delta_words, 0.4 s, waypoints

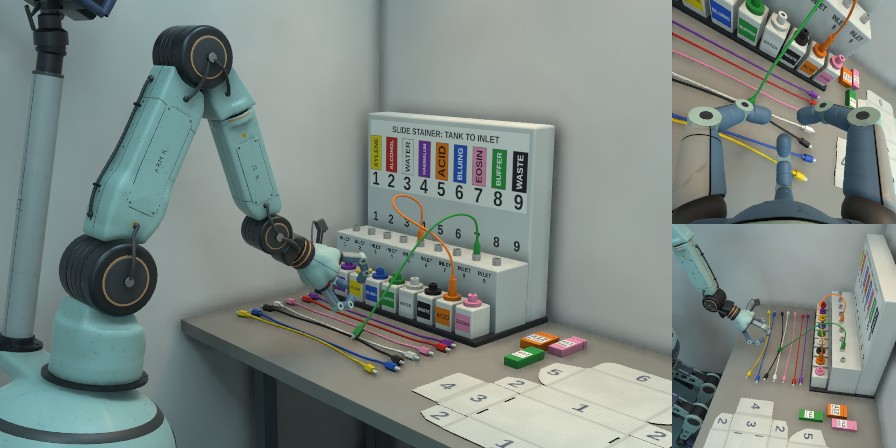R 35 481 1625, 65 58 49, 61 -1 -79, 32, tips 0 -24 133, 20 12 133, -21 12 133. Base. Camera 610, 0 21 98, 100 0 0

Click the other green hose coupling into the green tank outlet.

R left 24 down 55 away 34 tipnear 5 cw 5 tipleft 7 close 1t500500500i500500500m500500500 B500500500
